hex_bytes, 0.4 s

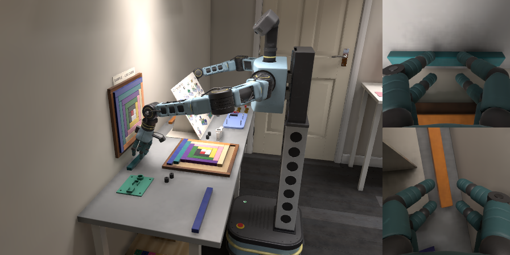R -63 619 1893, -44 81 -39, -87 -26 42, 29, tips 19 -23 131, 19 22 131, -19 23 131, -19 -23 131. L -241 634 1242, -33 94 9, -27 0 -96, 29, tips 18 22 131, 19 -23 132, -19 -22 131, -19 22 131. Base. Camera 675, -1 38 92, 100 1 0

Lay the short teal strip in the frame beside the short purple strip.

800800800800800800BED8008008008008008008008008008008008007DC7FB810800800800BE9800800800800800800800800800800800800800800800
